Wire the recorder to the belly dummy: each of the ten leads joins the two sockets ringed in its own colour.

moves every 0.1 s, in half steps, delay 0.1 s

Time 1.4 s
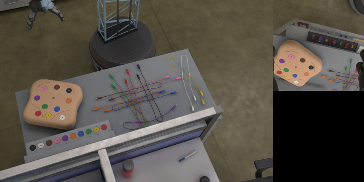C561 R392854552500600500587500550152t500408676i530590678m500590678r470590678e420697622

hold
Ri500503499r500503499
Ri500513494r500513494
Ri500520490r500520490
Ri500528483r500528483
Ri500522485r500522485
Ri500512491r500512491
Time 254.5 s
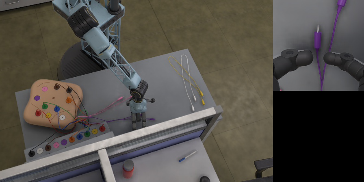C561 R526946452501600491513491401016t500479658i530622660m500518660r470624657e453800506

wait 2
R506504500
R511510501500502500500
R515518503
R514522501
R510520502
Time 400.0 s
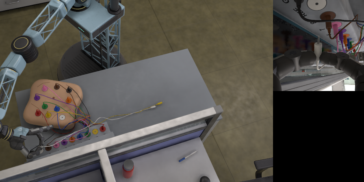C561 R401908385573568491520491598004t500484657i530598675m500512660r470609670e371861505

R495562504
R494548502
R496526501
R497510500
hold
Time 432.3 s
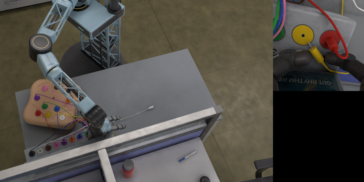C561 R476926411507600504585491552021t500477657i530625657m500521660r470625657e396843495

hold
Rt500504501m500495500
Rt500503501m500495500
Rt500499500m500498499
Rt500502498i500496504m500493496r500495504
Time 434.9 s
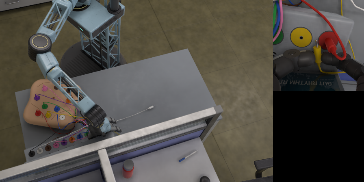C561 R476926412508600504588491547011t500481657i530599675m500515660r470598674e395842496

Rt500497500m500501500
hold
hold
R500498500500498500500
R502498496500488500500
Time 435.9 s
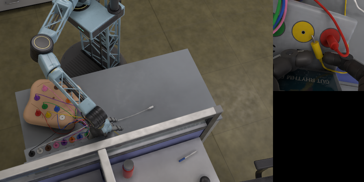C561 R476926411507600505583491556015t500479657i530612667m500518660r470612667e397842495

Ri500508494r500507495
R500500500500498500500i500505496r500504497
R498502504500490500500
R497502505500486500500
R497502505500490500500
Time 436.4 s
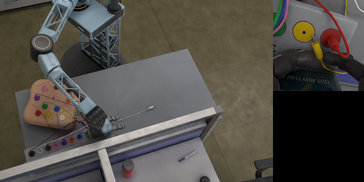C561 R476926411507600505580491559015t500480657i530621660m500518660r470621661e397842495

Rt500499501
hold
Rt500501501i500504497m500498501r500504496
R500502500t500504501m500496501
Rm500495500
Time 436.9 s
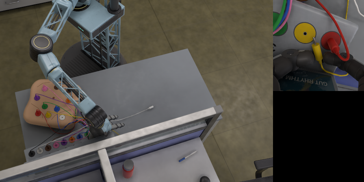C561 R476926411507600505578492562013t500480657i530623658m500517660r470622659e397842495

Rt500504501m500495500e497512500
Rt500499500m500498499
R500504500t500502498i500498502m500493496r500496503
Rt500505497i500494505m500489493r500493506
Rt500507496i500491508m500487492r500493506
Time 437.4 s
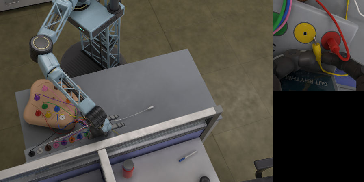C561 R476926411507600505578492561007t500483657i530623659m500513660r470621659e397844495

Rt500505498i500492507m500490495r500492506
Rt500504499i500492506m500494498r500492506
Rt500502500i500497502m500497499r500492505
Ri500501499r500495504
Ri500506495m500496498r500498501
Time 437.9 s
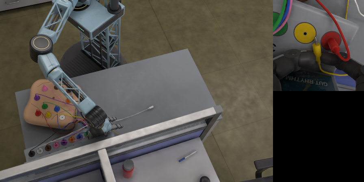C561 R476926411507600505578492561007t500484657i530610669m500513660r470610668e397844495

Rr500501500
hold
R500498500i500507495r500503498
R501484502r500502498
R500466503i500507494r500503498
R500446503
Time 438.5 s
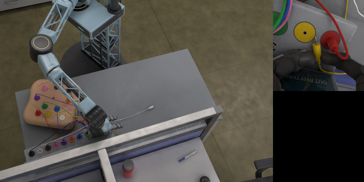C561 R476923411507600505578491561007t500483658i530616664m500513660r470613666e397842495

R497440503499498498500
R495446504493494495500e474476512
R492462507488488489500
R492476507483480483500
R494482505479476479500
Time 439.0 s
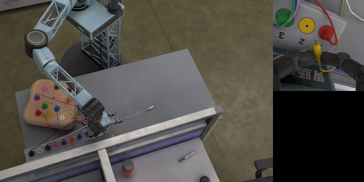C561 R475911412513599498573491568007t500483658i530613667m500513660r470615665e388836499

R494488505478476474500
R494488505479476473500e418538534
R492490507478474471500
R492490507480472470500
R491490505481474469500
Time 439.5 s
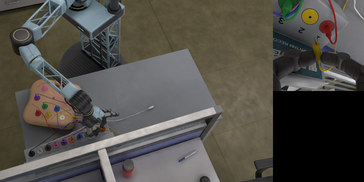C561 R474908413537592486553491584007t500483658i530613667m500513660r470615665e368845507

R493492504484476469500
R494496505485476471500e455580528
R494496505487474469500e466586524
R494496502488476468500e474594525
R494502502491478471500
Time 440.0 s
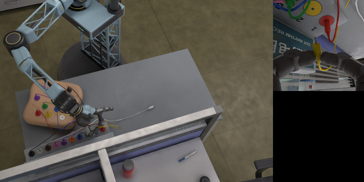C561 R473906414561578486533491594007t500483658i530613667m500513660r470615665e359859512

R493518504493482477500
R494534502497488484500
R494546500498494491500
R496548498
R497542497e503526503
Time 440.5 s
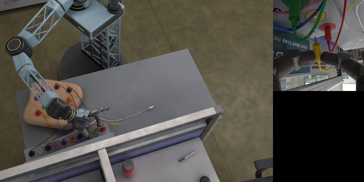C561 R472914414573568491520492598007t500483658i530613667m500513660r470615665e357878516

R497532497e504524502
R499516498
hold
Rt500503498i500506495m500496499
hold
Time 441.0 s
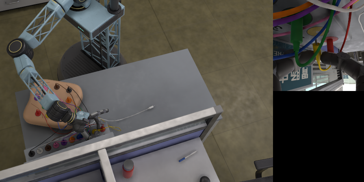C561 R472919414573568490521492598007t500483657i530613667m500513660r470615665e357881517

hold
hold
hold
hold
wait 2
R503506503
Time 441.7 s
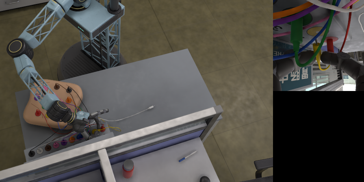C561 R472919414573568490521492597007t500484657i530614666m500513661r470615665e357881517

R505512506
R501514507
R495512504
hold
hold
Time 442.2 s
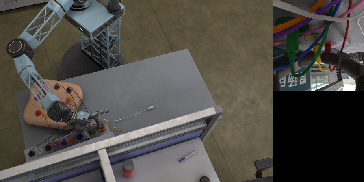C561 R472921415573568490521492597007t500484657i530614666m500513661r470615665e357882517

Rt500504498m500494497
Ri500504497r500499501
Rt500505498i500503497m500492496r500498501
R496500501i500502498r500497502
R491500502t500505498i500499500m500491496r500497502
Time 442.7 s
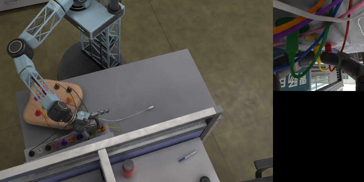C561 R472921415573568491520492598006t500484657i530614666m500513661r470613666e357882517

R486496502t500506497m500490495r500495503
R481496503i500501499r500494504
R479496503501500502500t500508496i500501499m500489495r500493504
R477496504t500508495i500501499m500490495r500492504
R480498504501500502500i500501499r500493504
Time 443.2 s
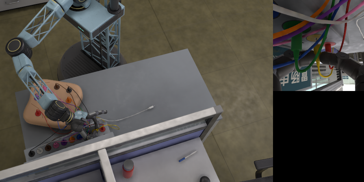C561 R468920415573568491521492597005t500483659i530607671m500512660r470604671e355881519

R483500504501500502500i500502499m500491495r500492504
Rr500493503
R496500501i500503498
Rr500497501
hold
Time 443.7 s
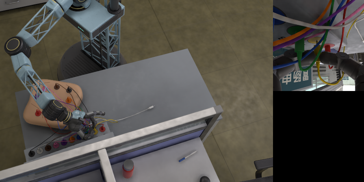C561 R465920416572569491521491597005t500483658i530606672m500512660r470595676e354880519

hold
hold
hold
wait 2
R498502501
R497506503501500502500
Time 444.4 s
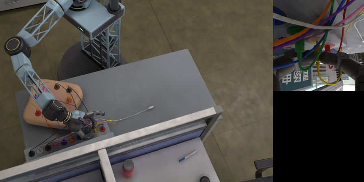C561 R465920416572569491521491597005t500483658i530605672m500512660r470595676e354880519

R497510503
R498512501
hold
hold
hold
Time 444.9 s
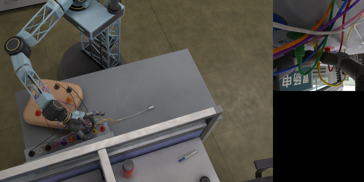C561 R465921416572569491521491597005t500484657i530605672m500512660r470595676e353881519

R501502502t500504498i500502499m500495498
R503500500t500499500i500501500m500499500
R507502499m500501500e506506498
R513502497t500503499i500516488m500495498r500529482e509506495
R511502498t500510495i500516488m500486491r500524486e506506498
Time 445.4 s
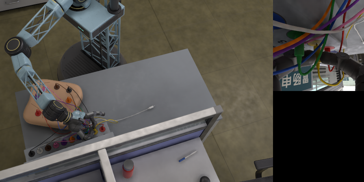C561 R466921416572569491521491597006t500483658i530608670m500512660r470601673e354881519

Rt500512494i500509493m500482490r500510494
Rt500514492i500497502m500479487r500492505
Rt500515491i500492506m500477485r500492505
R503504500t500517490i500492506m500474483r500492505
R503510500t500519488i500492505m500472480r500492505
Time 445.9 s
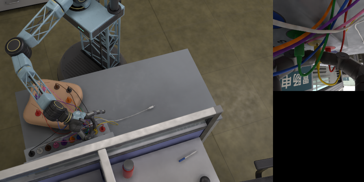C561 R466921415572569491521491597005t500484658i530612667m500512660r470608669e354882519

R503514500i500494504r500492505
R503520500i500495503r500492504
R504526502i500495503r500493503
R504524502
R504520502
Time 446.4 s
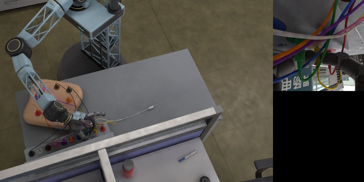C561 R466924415572569491521491597005t500484658i530603673m500512660r470597675e354883519

Ri500498501r500498501
R506514500
hold
Rt500514491i500499500m500478486
R506508500t500505497m500492496
R506502500t500499500i500501500m500499500r500501500
R506500500m500501500
Rt500499500
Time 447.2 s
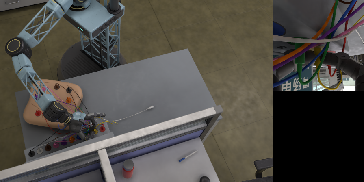C561 R466924415572569491521491597006t500483657i530602673m500512660r470596676e354882519

Rt500498500m500502500
Rt500496501m500503501
Rt500494501i500507495m500507501r500509495
Rt500494501i500510494m500507501r500517490
Rt500497500i500511492m500504500r500520488
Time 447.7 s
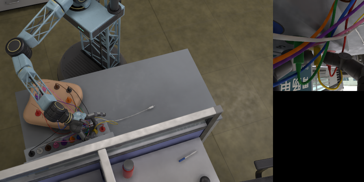C561 R467924415572569491521491597015t500479658i530605672m500517660r470600674e355882519

Rt500501500i500512491m500501500r500516489
R496490501i500511491m500499500r500512491
R490478504i500511491r500509493
R485456497495500507500e492470499
R483436486492500515500e496442490
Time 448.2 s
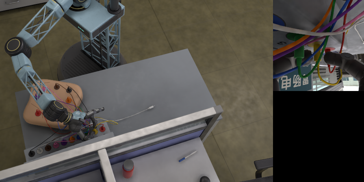C561 R465921416572569491521491597017t500479658i530622659m500519660r470623658e354881519

R485420473488500523500e504412480
R485416468487500527500i500501499e513396473
R488430471488500523500e514414480
R492450478492500518500e512440487
R494474490
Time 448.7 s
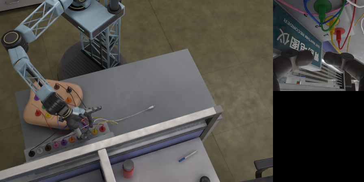C561 R461903409558580484521505598017t500479658i530624657m500519660r470624657e355862515

R497490497498500504500
hold
R500500500
hold
hold
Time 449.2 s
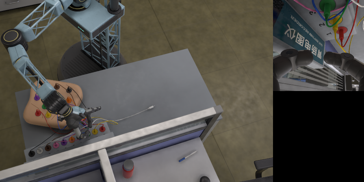C561 R461901408555582483521507598017t500479658i530625657m500519660r470624657e356857514

R512500508503508503500
R526500517504518507500
R547498530508530512500e507444496
R558498540512538516500r500500499e522432486
R568500545514544519500e541418478
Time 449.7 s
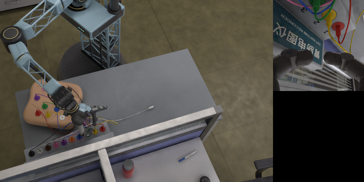C561 R468901413545586477538504592017t500479658i530625657m500519660r470624658e358848513

R572498546517548520500r500501499e557414472
R573500548521550519500e578418465
R579498548526554517500e592428460
R585502553530556516500e608438457
R591508556533560514500e614456457
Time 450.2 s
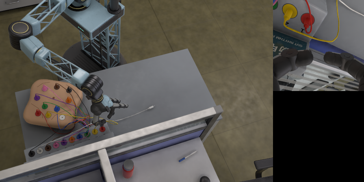C561 R487902426520596480575498566017t500479658i530625657m500519660r470625657e378829504

R593512559533564511500e614472460
R592522561532568507500e602492465
R592532561528570502500e591498471
R592542558520572499500e583478483
R589550558514574498500e591442495
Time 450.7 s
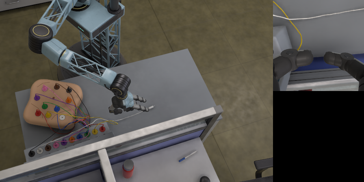C561 R510909441508600497599492510017t500479658i530625657m500519660r470625657e403824497

R585558556509572498500e597414509
R580564553503570497500e611404518
R574568549500568497500e616418521
R572568546499568498500e605452515
R566568543499564498500
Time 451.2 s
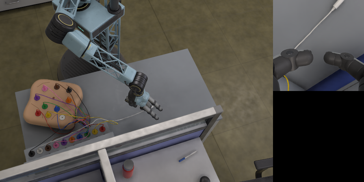C561 R531925455507600496586492450017t500479658i530625657m500519660r470625657e432805501

R559568541499560498500
R554566538500556497500
R550564533499554498500
R537560524500546500500e559520502
R519548513500534500500e536520498
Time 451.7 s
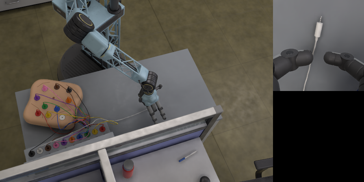C561 R544942463504600493552492415017t500479658i530625657m500519660r470625657e451807501

R503532503499520498500
R499512498499508498500
hold
hold
hold
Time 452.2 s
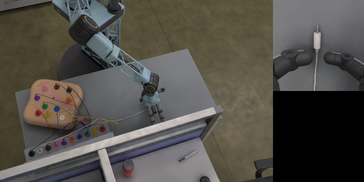C561 R545946464504600492544491410017t500479658i530625657m500519660r470625657e454809501

hold
R505504506
R512510508
R515516511
R512520508
R507522505
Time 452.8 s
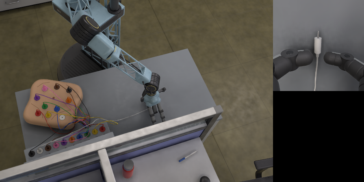C561 R547948465504600492544491411017t500479658i530625657m500519660r470625657e456811501

R504518502
hold
hold
R500504500t500501501m500498500
Rt500504501m500495500
Rm500495500
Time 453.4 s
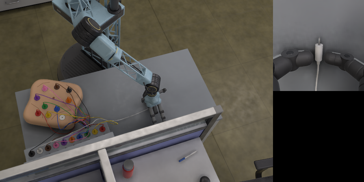C561 R547951466504600492544492411015t500480657i530625657m500518660r470625657e457812501

Rm500495500
Rt500503501m500495500
Rt500499500i500499501m500497498r500499501
Rt500502498i500495504m500493495r500495505
Rt500505496i500493506m500488492r500493506
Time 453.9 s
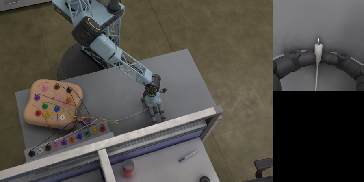C561 R548951466504600492544491411007t500483657i530624657m500514660r470625657e457812501

Rt500506497i500492506m500488493r500493506
Rt500507497i500492506m500488494r500492506
Ri500492506r500492506
Ri500492505r500492506
Ri500492505r500492505
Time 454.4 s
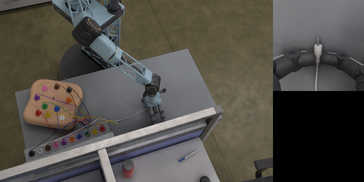C561 R548951466504600492544491411005t500484656i530613666m500512659r470613666e457812501

Rt500505498i500495503m500491496r500495503
R498498501t500502500i500502499m500497499r500501499
R498498501t500499500i500505497m500500499r500504497
Rm500500499r500505497
Rt500499499m500500499r500503498
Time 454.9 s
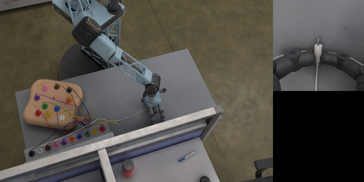C561 R547951466504600492544491411007t500483657i530610667m500513660r470611668e457812501

Rt500499500m500501500
Rt500497500m500503500
R496498498t500496500
R495498497t500497500
R496500498t500499500i500501499r500501499
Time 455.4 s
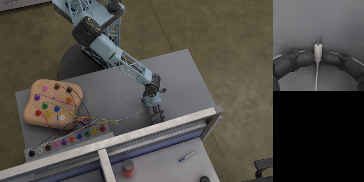C561 R547951465504600492544491411013t500480656i530612667m500516659r470613667e457812501

R500502500t500500501i500507495m500502500r500506495
Rt500502502i500513490m500499501r500512490
Rt500505502m500496501
hold
Rt500504501i500502498m500495500
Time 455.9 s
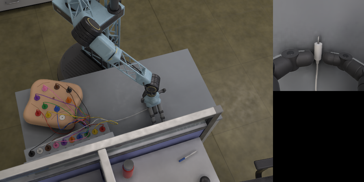C561 R547951465504600492544491411010t500482657i530624658m500515660r470623658e457812501

Rt500499500m500499499
Rt500501498i500497503m500494496r500498502
Rt500504497i500494505m500489493r500495505
R498502501t500507496i500493506m500487492r500493506
Ri500492506m500489494r500492506
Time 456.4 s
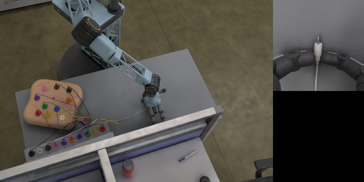C561 R547951465504600492544491411006t500483656i530621660m500512659r470622659e457812501

Rt500507497i500492506m500488494r500492506
Ri500492506r500492506
Ri500492505r500492505
Rt500507497i500492505r500492505
R500498500t500508496i500492505m500486492r500492505
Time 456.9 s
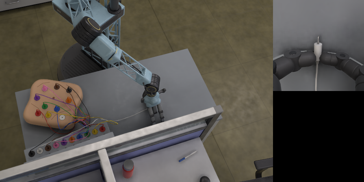C561 R547951465504600492544491411005t500484656i530610668m500512659r470611668e457812501

R500486500t500510495i500492505m500484491r500492505
R497470500i500492505m500485491r500492505
R489448499500496500500t500508496i500494503m500486493r500495503e474470507
R478434496500492500500i500498501r500498501e458464507
R454434490500482500500
